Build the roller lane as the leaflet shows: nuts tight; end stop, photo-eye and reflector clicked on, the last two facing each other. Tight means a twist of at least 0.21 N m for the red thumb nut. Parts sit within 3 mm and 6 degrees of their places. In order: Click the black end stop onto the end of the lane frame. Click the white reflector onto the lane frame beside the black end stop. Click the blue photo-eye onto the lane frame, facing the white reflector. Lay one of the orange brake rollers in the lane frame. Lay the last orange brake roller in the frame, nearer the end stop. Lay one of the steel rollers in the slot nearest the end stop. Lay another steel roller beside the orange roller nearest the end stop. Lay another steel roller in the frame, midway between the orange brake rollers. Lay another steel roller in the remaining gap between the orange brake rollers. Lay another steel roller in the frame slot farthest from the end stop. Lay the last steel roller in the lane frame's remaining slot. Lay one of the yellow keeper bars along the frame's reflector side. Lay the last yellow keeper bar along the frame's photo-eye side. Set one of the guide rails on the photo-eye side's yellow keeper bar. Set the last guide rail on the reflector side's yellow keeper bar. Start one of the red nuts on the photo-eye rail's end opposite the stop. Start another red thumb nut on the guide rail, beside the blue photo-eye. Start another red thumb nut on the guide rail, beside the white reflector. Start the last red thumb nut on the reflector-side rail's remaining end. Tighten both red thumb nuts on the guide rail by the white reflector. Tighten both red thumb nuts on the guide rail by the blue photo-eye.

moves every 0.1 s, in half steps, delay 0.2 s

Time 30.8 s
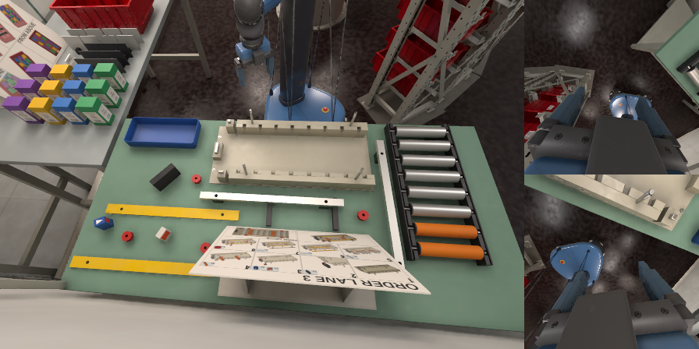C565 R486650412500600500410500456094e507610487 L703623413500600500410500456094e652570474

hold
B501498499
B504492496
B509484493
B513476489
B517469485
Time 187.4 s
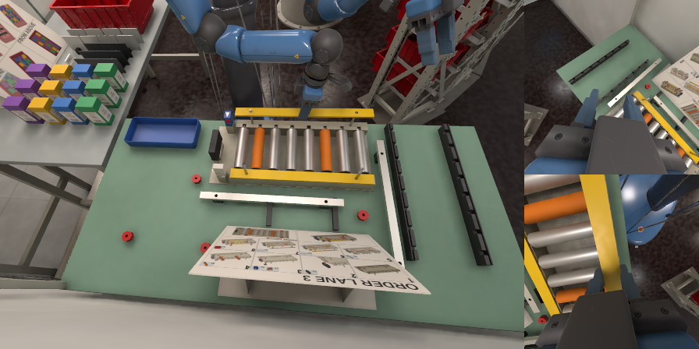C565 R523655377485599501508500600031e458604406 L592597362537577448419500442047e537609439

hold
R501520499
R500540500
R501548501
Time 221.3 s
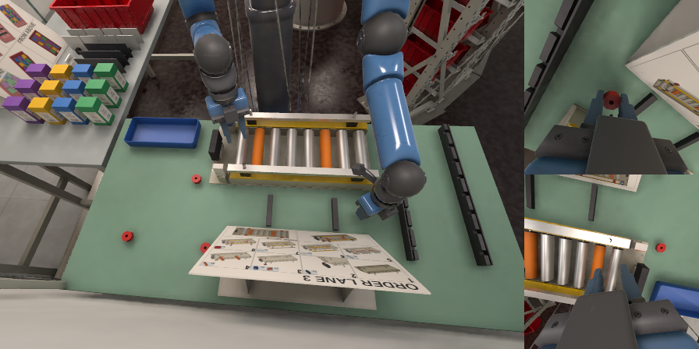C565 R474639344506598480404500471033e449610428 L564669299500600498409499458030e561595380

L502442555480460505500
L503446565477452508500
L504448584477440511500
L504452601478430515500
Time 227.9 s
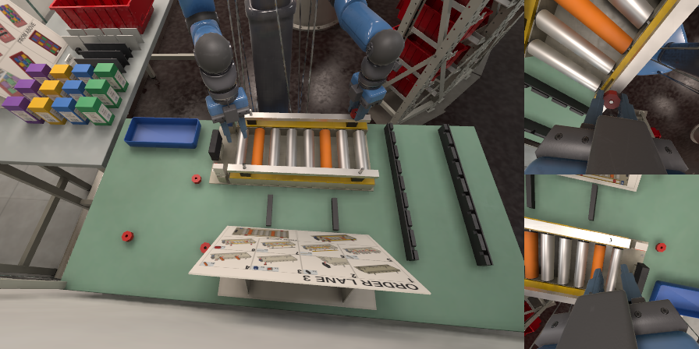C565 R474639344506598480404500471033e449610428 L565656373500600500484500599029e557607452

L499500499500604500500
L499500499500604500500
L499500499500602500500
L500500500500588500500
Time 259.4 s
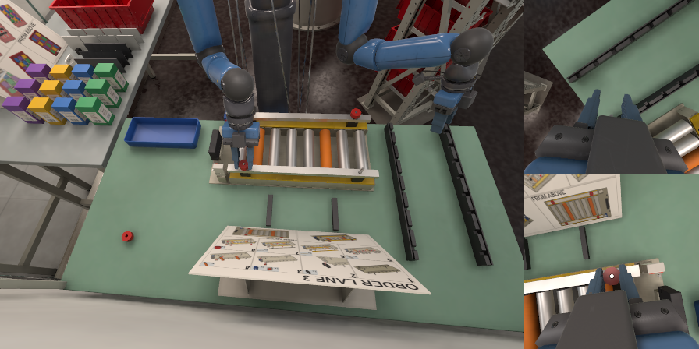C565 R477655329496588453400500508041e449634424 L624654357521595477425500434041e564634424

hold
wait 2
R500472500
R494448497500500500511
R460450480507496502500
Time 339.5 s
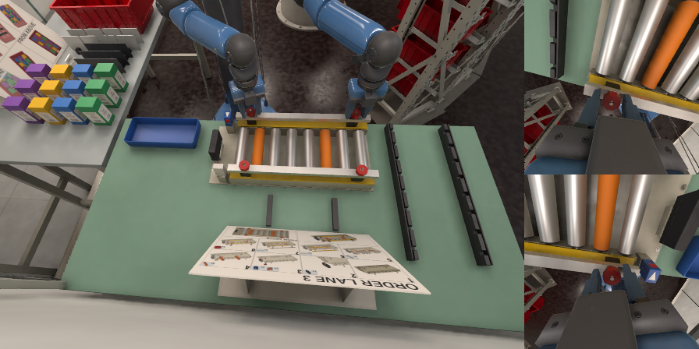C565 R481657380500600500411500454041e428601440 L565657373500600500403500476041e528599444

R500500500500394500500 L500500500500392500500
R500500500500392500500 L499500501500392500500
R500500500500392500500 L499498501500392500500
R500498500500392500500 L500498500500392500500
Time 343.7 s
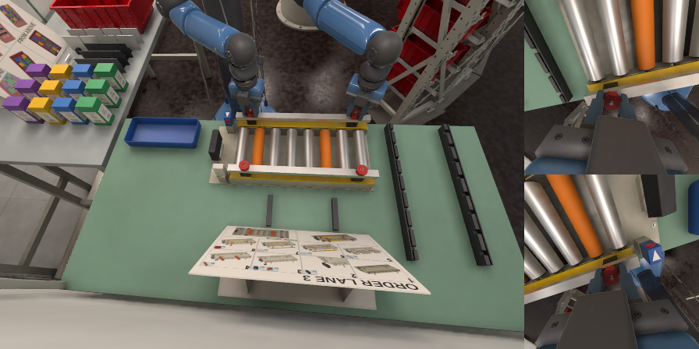C565 R481657380500600500410500544029e428601440 L565657373500600500423500564029e528599444

R499500499500600500500 L501500501500600500500
R499500499500600500500 L501500501500600500500
R499500499500600500500 L501500501500602500500
R499500499500600500500 L501500501500600500500
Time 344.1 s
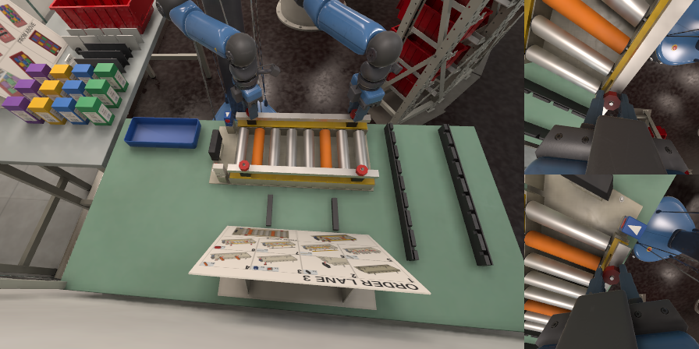C565 R481657380500600500466500594029e428601440 L565657373500600500490500599029e528599444

R500500500500598500500 L501500501500596500500
R500500500500584500500 L501500501500584500500
R499500501500564500500 L501500501500564500500
R499500501500536500500 L501500501500536500500
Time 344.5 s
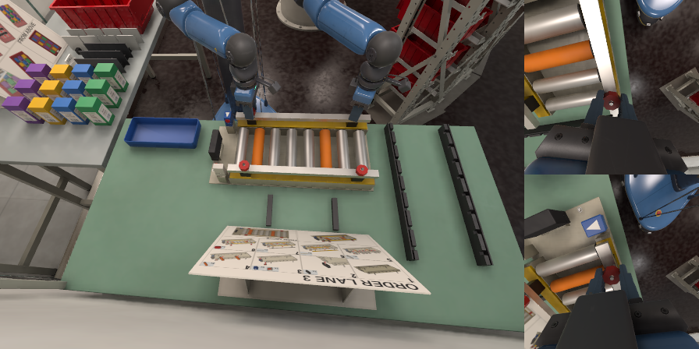C565 R481657380500600500537500593029e428601440 L565657373500600500558500582029e528599444

hold
hold
R499500501500500500514 L501500501500498500515
R499500501500500500512 L500500500500498500512
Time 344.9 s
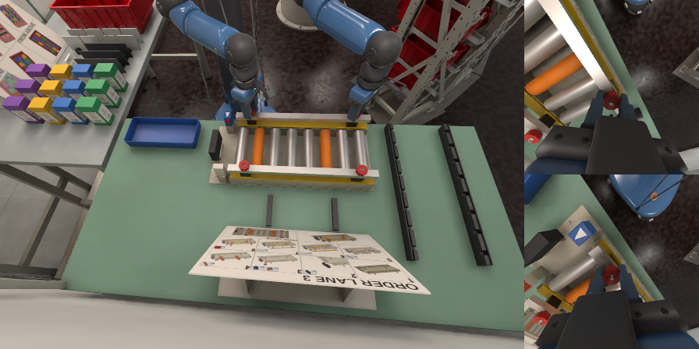C565 R481657380500600500551500586029e428601440 L565657373500600500570500571029e528599444

hold
L500500500500500500500
hold
hold
hold
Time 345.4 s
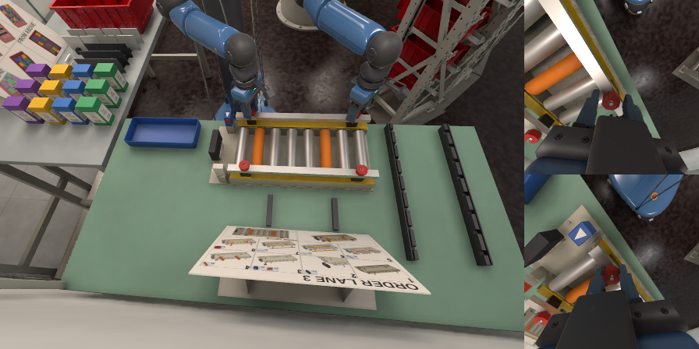C565 R481657380500600500551500586029e428601440 L565657373500600500570500571041e528599444

hold
hold
R500498500
R501498499500494500500 L501500501500496500500
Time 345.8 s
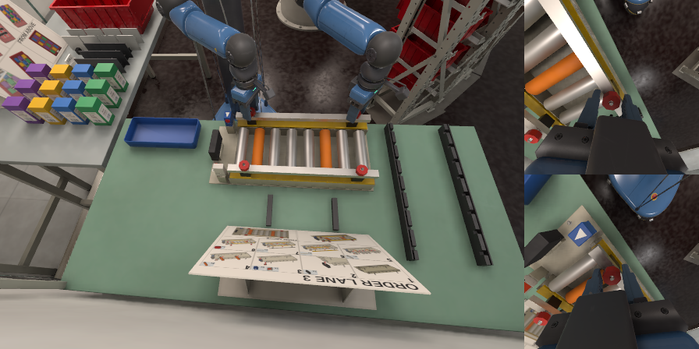C565 R481657380500600500551500586041e428601440 L565657373500600500570500571041e528599444

R501498499500472500500 L501500501500472500500
R500500500500446500500 L500500500500444500500
R500500500500418500500 L500498500500418500500
R500500500500400500500 L500498500500400500500
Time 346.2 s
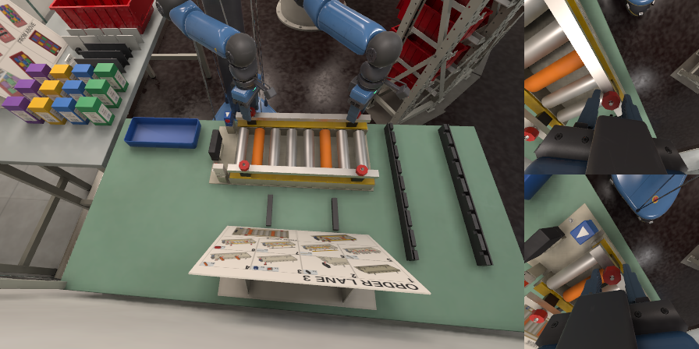C565 R481657380500600500537500593041e428601440 L565657374500600500558500581041e528599444

R500498500500394500500 L500500500500394500500
R499498501500392500500 L500500500500392500500
R499500501501392499500 L500498500500392500500
R500500500501394499500 L499498501500394500500
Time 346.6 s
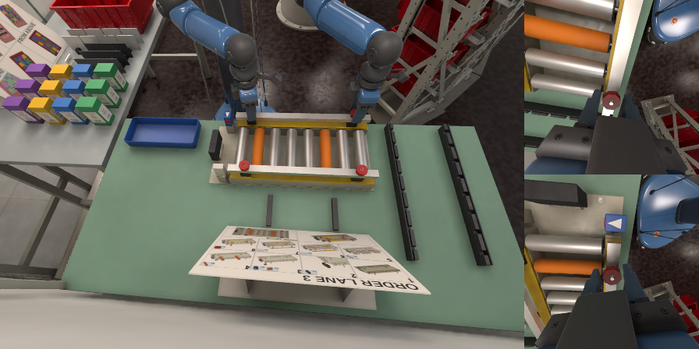C565 R481657380500600500463500593041e428601440 L565657373500600500486500599041e528599444

R500500500500394500500 L499500501500394500500
R500500500500392500500 L500500500500392500500
R500500500500392500500 L500500500500392500500
R500498500500392500500 L500500500500392500500
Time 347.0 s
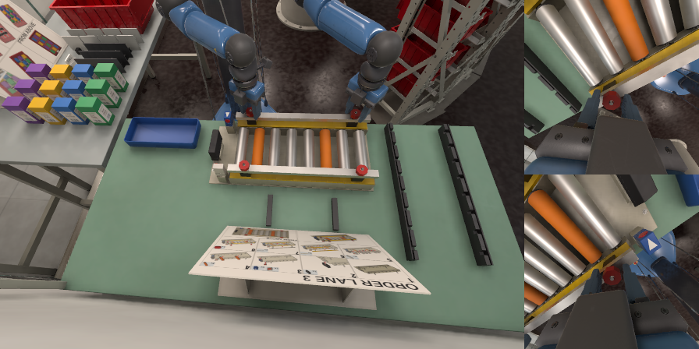C565 R481657380500600500406500535041e428601440 L565657374500600500417500556041e528599444

R500498500500392500500 L500500500500392500500
R500498500500392500500 L500498500500392500500
R499500501500392500500 L499498501500392500500
R499500501500394500500 L499500501500394500500
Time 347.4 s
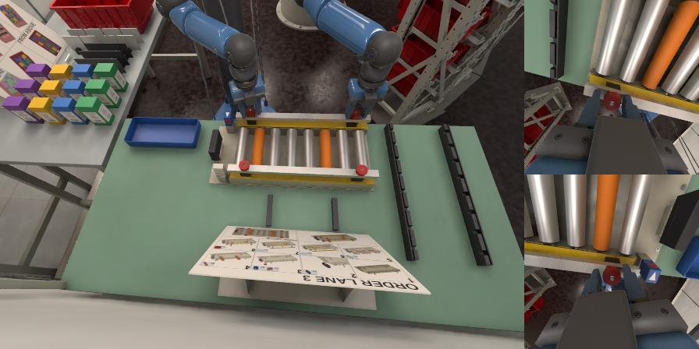C565 R481657380500600500411500454041e428601440 L565657373500600500403500476041e528599444

R500500500500394500500 L500500500500394500500
R500498500500392500500 L500498500500392500500
R500498500500392500500 L500498500500392500500
R500500500500392500500 L500500500500392500500
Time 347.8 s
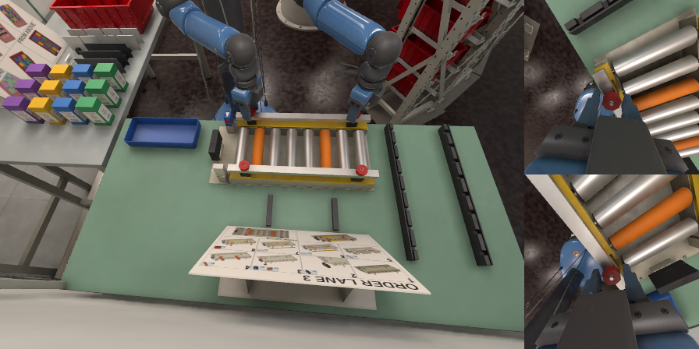C565 R481657380500600500473500404041e428601440 L565657373500600500451500413041e528599444

R500500500500392500500 L500500500500392500500
R501500501500392500500 L500500500500392500500
R501500501500392500500 L499500501500392500500
R500498500500392500500 L499498501500392500500
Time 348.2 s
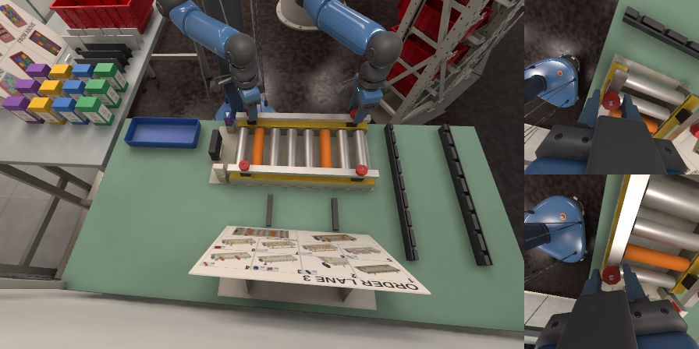C565 R481657380500600500554500416041e428601440 L565657373500600500532500405041e528599444

R499498501501392499500 L500498500500392500500
R499500501501396499500 L500500500499396499500
R500500500500412500500 L501500501499412499500
R500500500500432500478 L500500500500432500478
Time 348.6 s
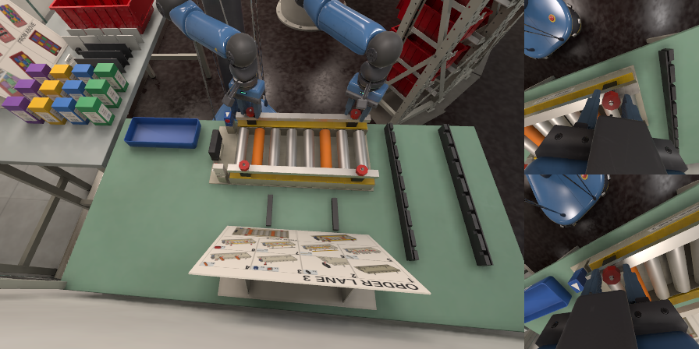C565 R481657380500600501599500483041e428601440 L565657373500600500592500460041e528599444

R500498500499462499500 L500498500500462500500
R500498500499488499500 L500498500500488500500
hold
hold
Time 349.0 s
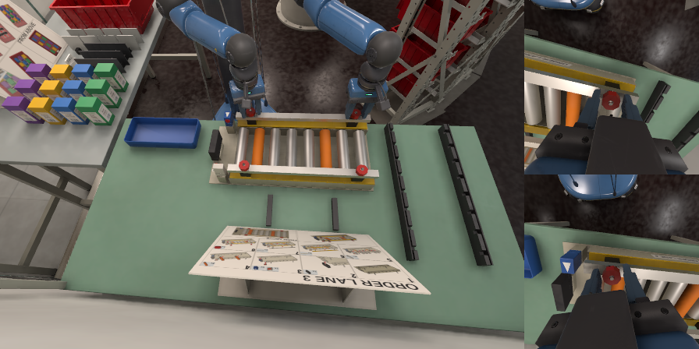C565 R481657380500600500597500525029e428601440 L565657373500600500600500501041e528599444

hold
L501500501
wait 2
R499500501500526500500 L501500501500526500500
R499500501500554500500 L501500501500554500500
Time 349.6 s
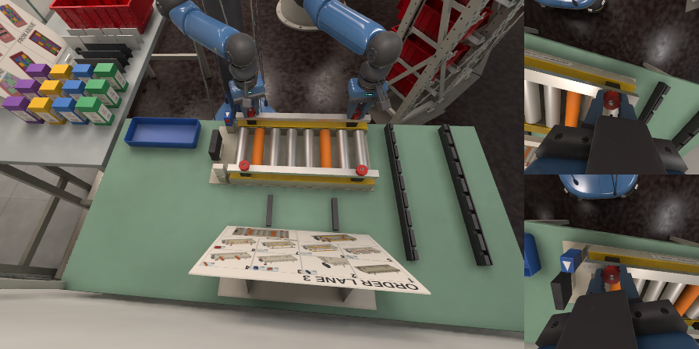C565 R481657380500600500597500525029e428601440 L565657373500600500600500501029e528599444

R499500501500576500500 L501500501500576500500
R500500500500592500500 L501500501500594500500
R500500500500600500500 L501500501500600500500
R500500500500600500500 L501500501500602500500
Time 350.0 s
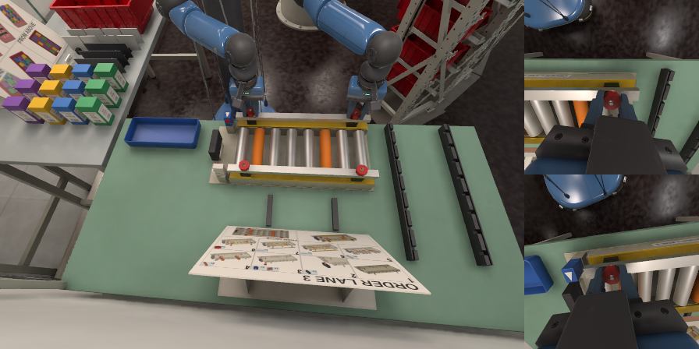C565 R481657380500600500598500479029e428601440 L565657373500600500590500457029e528599444

R500500500500600500500 L501500501500602500500
R500500500500600500500 L501500501500600500500
R500500500500600500500 L501500501500602500500
R500500500500600500500 L501500501500602500500
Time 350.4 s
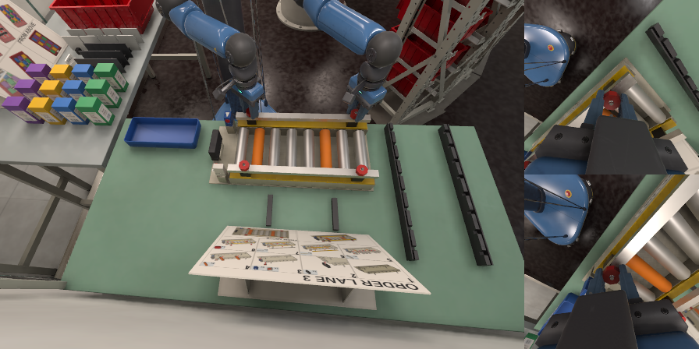C565 R481657380500600500556500417029e428601440 L565657373500600500535500406029e528599444

R500500500500600500500 L501500501500602500500
R500500500500600500500 L501500501500602500500
R500500500500600500500 L501500501500602500500
R500500500500600500500 L501500501500600500500
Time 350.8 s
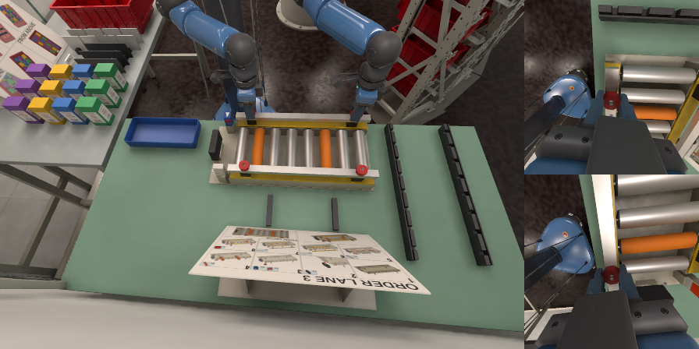C565 R481657380500600500482500402029e428601440 L565657373500600500459500409029e528599444

R500500500500602500500 L503500500500600500500
R500500500500600500500 L503500500500602500500
R500500500500600500500 L501500499500602500500
R500500500500600500500 L500500500500602500500
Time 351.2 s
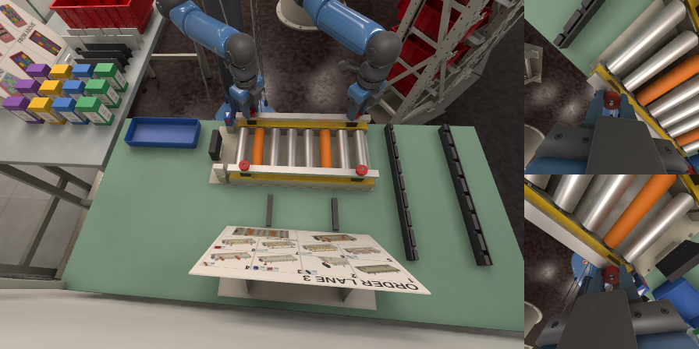C565 R481657380500600500418500443029e428601440 L565657374500600500407500463029e528599444

R500500500500600500500 L500500500500602500500
R500500500500600500500 L500500500500600500500
R500500500500600500500 L500500500500600500500
R500500500500600500500 L500500500500600500500
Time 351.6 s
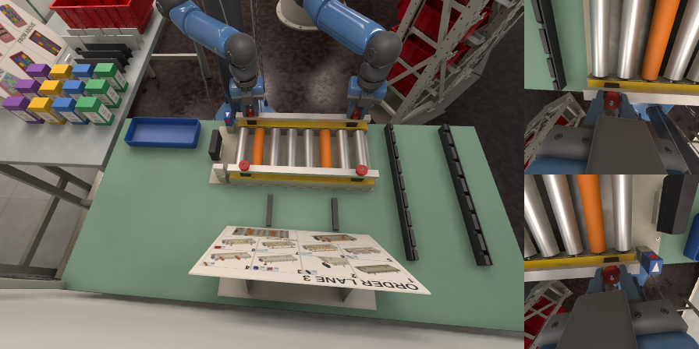C565 R481657380500600500401500516029e428601440 L565657374500600500408500539029e528599445

R500500500500600500500 L500500500500600500500
R500500500500600500500 L500500500500600500500
R500500500500600500500 L500500500500600500500
R500500500500602500500 L500500500500600500500
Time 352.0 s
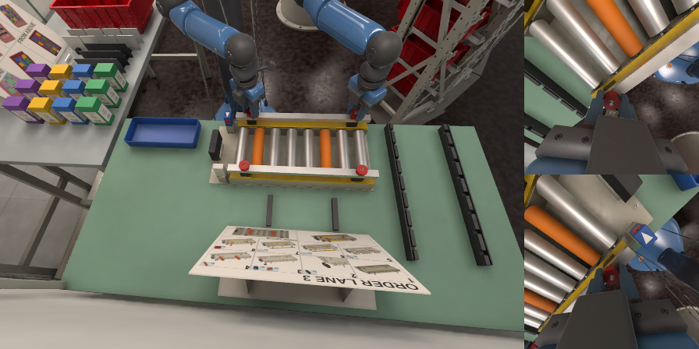C565 R481657380500600500441500580029e428601440 L565657373500600500461500592029e528599444

R500500500500602500500 L500500500500600500500
R500500500500598500500 L500500500500598500500
R500500500500582500500 L500500500500584500500
R499500501500562500500 L500500500500564500500
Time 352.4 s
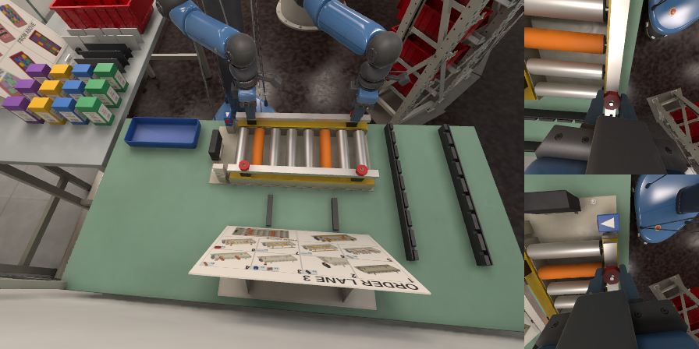C565 R481657380500600500514500599029e428601440 L565657373500600500537500593029e528599444

R499500501500536500500 L500500500500536500500
hold
hold
R499500501500500500515 L501500501500500500514
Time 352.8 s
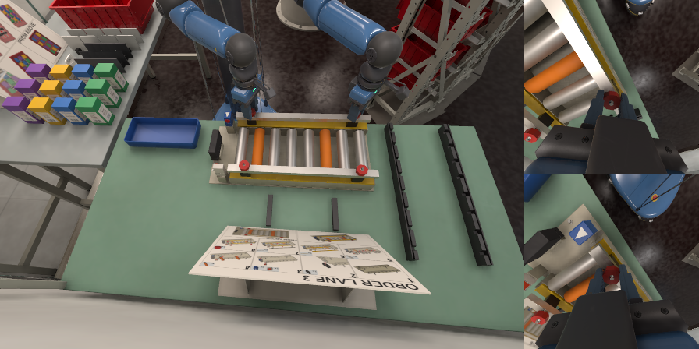C565 R481657380500600500551500586029e428601440 L565657373500600500570500572029e528599444

R499500501500500500512 L501500501500500500512
hold
hold
hold
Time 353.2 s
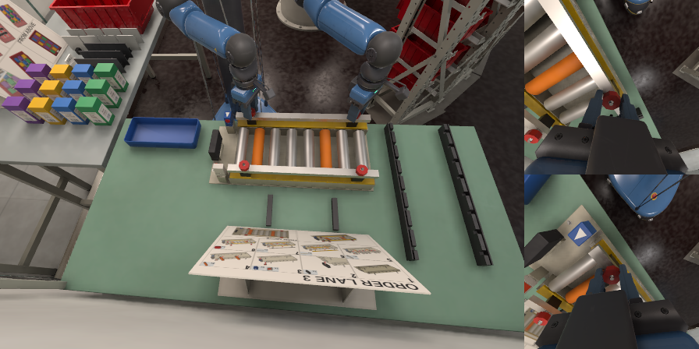C565 R481657380500600500551500586029e428601440 L565657373500600500570500571043e528599444

hold
R500500500500494500500 L497500500500494500500
R500500500500472500500 L500500500500472500500
R501500499500444500500 L500500500500446500500
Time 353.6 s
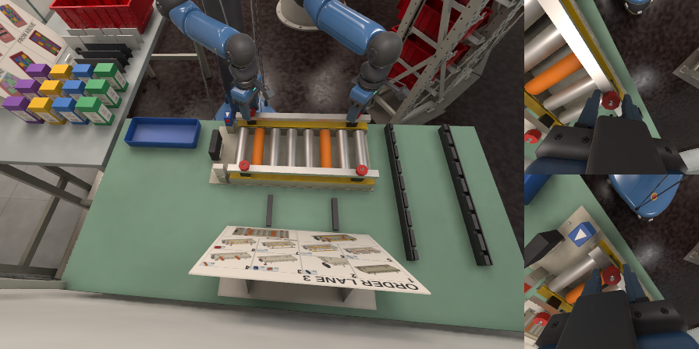C565 R481657380500600500550500587041e428601440 L565657373500600500569500573041e528599444

R500498500500418500500 L500498500500420500500
R500498500500402500500 L500498500500400500500
R500500500500394500500 L499500501500392500500
R500500500500392500500 L499500501500392500500
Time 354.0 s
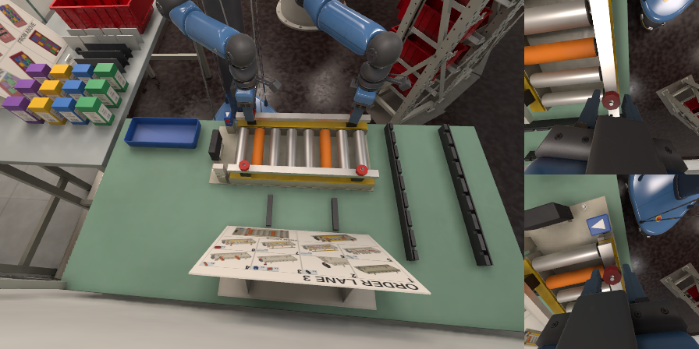C565 R481657380500600500494500600041e428601440 L565657373500600500517500599041e528599444

R500498500500392500500 L500500500500394500500
R500498500500392500500 L500498500500392500500
R500500500500392500500 L500498500500392500500
R499500501500392500500 L500500500500392500500
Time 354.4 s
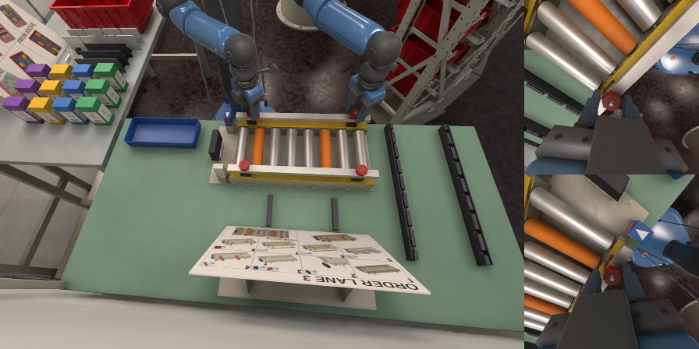C565 R481657380500600500422500562041e428601440 L565657373500600500439500579041e528599445

R499500501500392500500 L500500500500392500500
R500500500500394500500 L500498500500392500500
R500500500501394501500 L500498500500394500500
R500500500501392501500 L500500500500394500500
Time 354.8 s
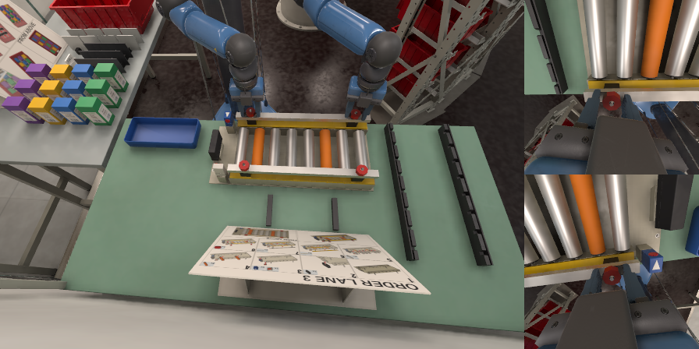C565 R481657380500600500401500484041e428601440 L565657373500600500400500507041e528599444

R500498500500392500500 L499500501500392500500
R500498500501392499500 L499500501500392500500
R499500501500392500500 L501500501500392500500
R500500500500392500500 L500498500500392500500
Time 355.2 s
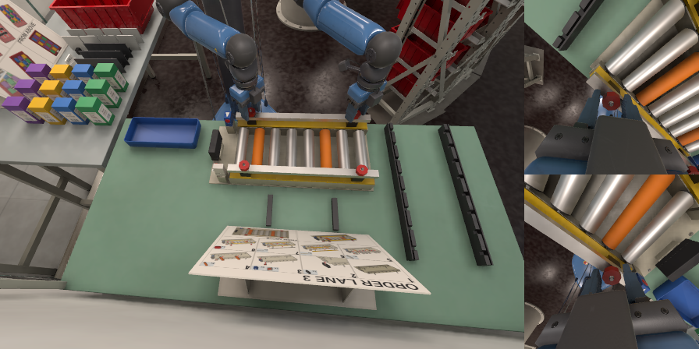C565 R481657380500600500446500416041e428601440 L565657373500600500427500432041e528599444

R501500501500392500500 L500498500500392500500
R500498500500392500500 L500500500500392500500
R500498500500392500500 L500500500500392500500
R500500500500394500500 L500500500499392499500
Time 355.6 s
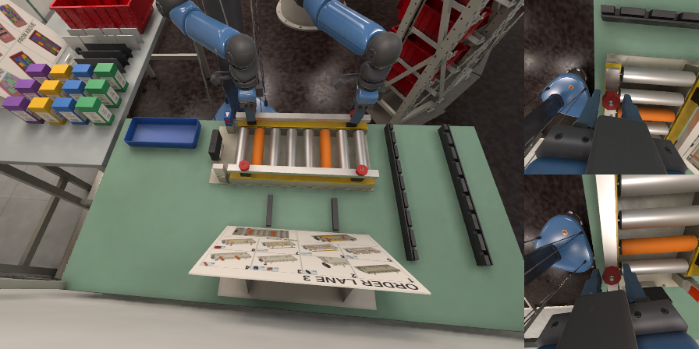C565 R481657380500600500526500403041e428601440 L565657373500600501502501400041e528599444

R499500501500392500500 L499500501499392499500
R499500501500392500500 L499500501500394500500
R500498500500392500500 L500498500500392500500
R500500500501396499500 L500498500500394500500
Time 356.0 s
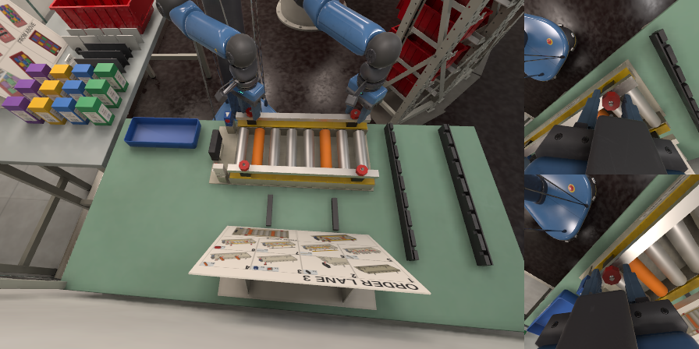C565 R481657380500600500589500454041e428601440 L565657373500600501575500434041e528599444

R500500500501412499500 L500500500499410499500
R500500500500432500478 L501500501499432499478
R500498500500462500500 L499500501500464500500
R500498500500488500500 L499498501500488500500
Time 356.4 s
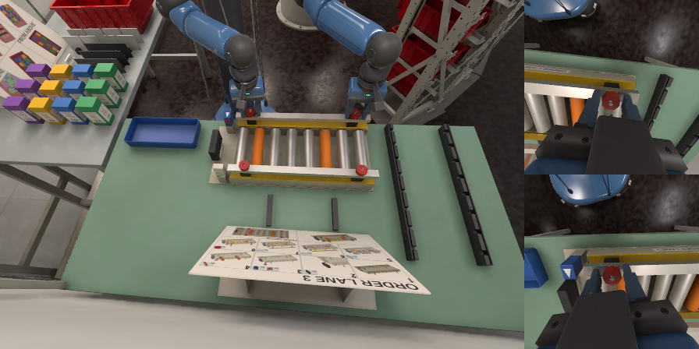C565 R481657380500600501598500520041e428600440 L565657373501600500600499496041e528599444

L500498500
hold
hold
hold
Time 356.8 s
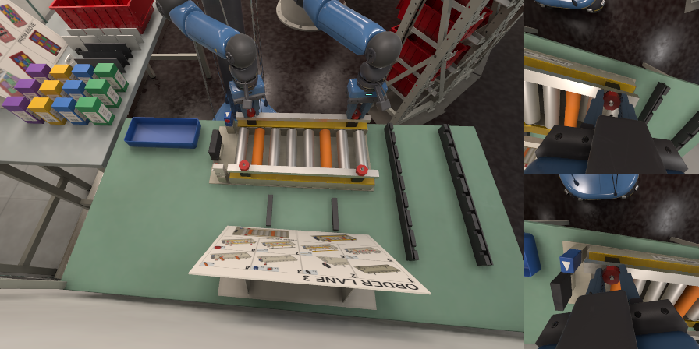C565 R481657380500600501597500525029e428600440 L565657374500600500600500502029e528599444

hold
R499500501500526500500 L500500500500528500500
R499500501500558500500 L500500500500558500500
R499500501500582500500 L500500500500580500500
R500500500499598501500 L500500500500596500500
R500500500499604501500 L500500500500602500500
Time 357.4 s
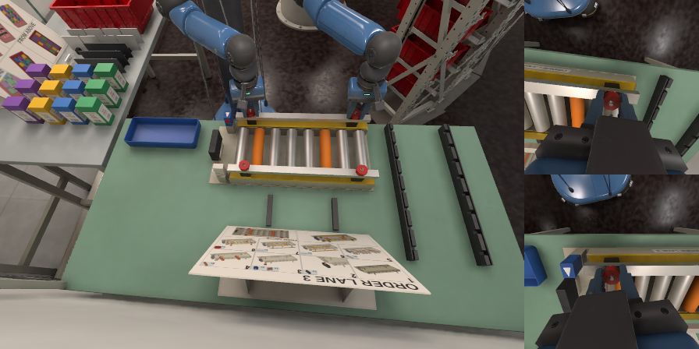C565 R481657380500600501600500495029e428600440 L565657374500600500596500472029e528599445

R500500500499606501500 L500500500500602500500
R500500500499606501500 L500500500501604501500
R500500500499606501500 L500500500501604501500
R500500500500606503500 L500500500500604500500
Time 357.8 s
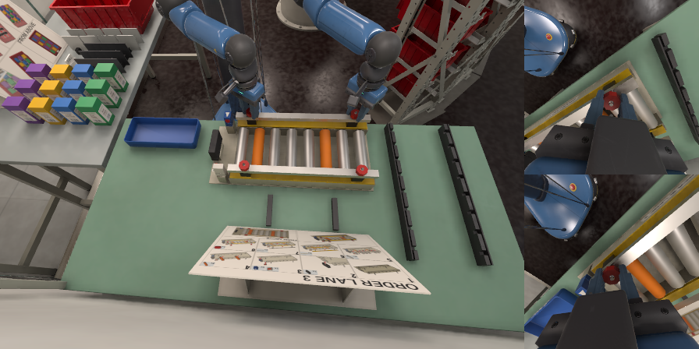C565 R481657380501600500566500425029e428601440 L565657373500600500548500412029e528599445

R500500500500606503500 L500500500500604500500
R500500500501606501500 L500500500503604500500
R500500500501606501500 L500500500501604499500
R500500500501606501500 L500500500501604499500
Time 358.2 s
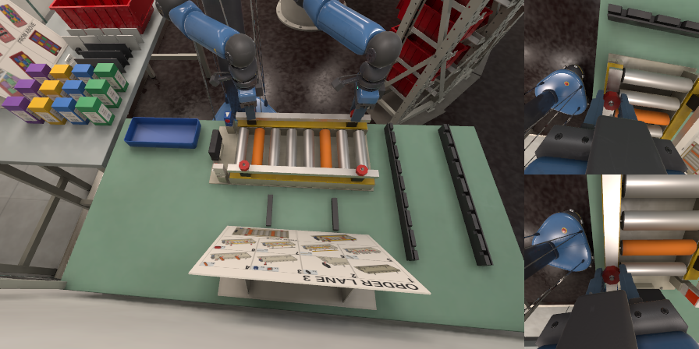C565 R481657380501600500490500400029e428601440 L565657373500600500471500404029e528599444

R500500500501606501500 L501500501501604499500
R500500500501606501500 L501500501501604499500
R500500500501604501500 L501500501501604499500
R500500500501606501500 L501500501501604499500
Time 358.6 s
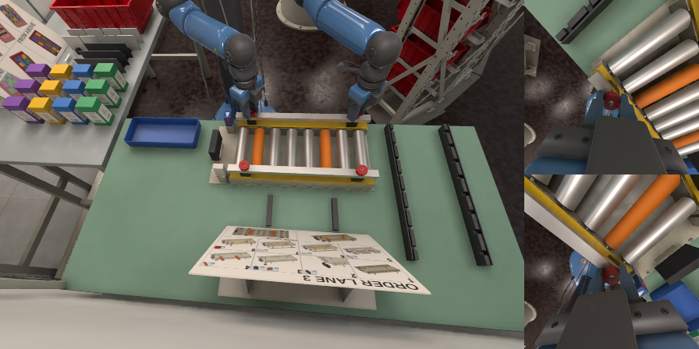C565 R481657380500600500420500439029e428601440 L565657373500600500411500455029e528599444

R500500500501606501500 L501500501501604499500
R499500499501606501500 L501500501501604499500
R499500499500606500500 L501500501501604499500
R499500499500606500500 L501500501501604499500
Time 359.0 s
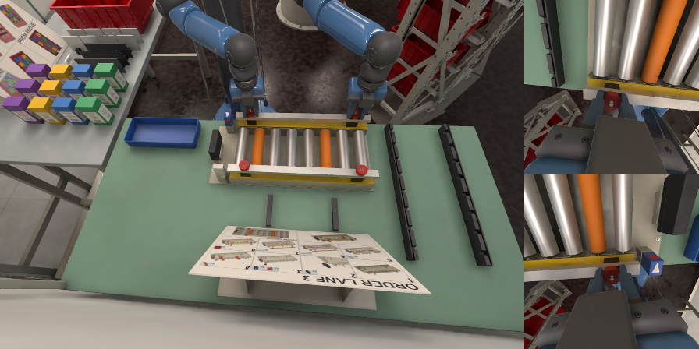C565 R481658380500600500401500516029e428601440 L565657373500600500406500533029e528599444

R499500499500604500500 L501500501500604500500
R499500499500590500500 L501500501500604500500
R499500499500572500500 L501500501499602499500
R499500499500556500500 L501500501500586500500
